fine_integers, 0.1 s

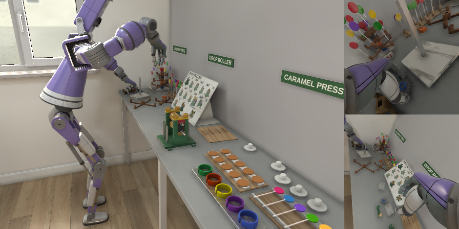R 425 -346 393, 0 0 -100, 76 65 0, 35, tips 15 22 124, 23 71 125, 6 72 125, -10 40 66. L 421 453 16, 0 0 -100, -100 -8 0, 40, tips 15 -16 124, 24 -72 126, 6 -71 126, -10 -40 66. Base. Camera 48 -1636 592, 32 88 -35, 94 -34 1
42523,-34581,39341,13163,28489,32,3451,1468,2216,12443,2340,7140,12534,599,7193,12473,-990,4010,6559,42056,45276,1598,-23056,21326,-38,4028,1507,-1623,12439,2415,-7155,12573,603,-7146,12575,-1006,-3995,6581,0,0,0

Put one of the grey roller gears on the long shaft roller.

42518,-34580,39344,13163,28488,32,3407,1458,2222,12449,2341,7178,12551,596,7256,12473,-991,4009,6568,42041,45274,1588,-23056,21327,-34,2230,1707,-4023,11939,2315,-6155,12373,603,-6346,12275,-1006,-4095,6381,0,-11,0
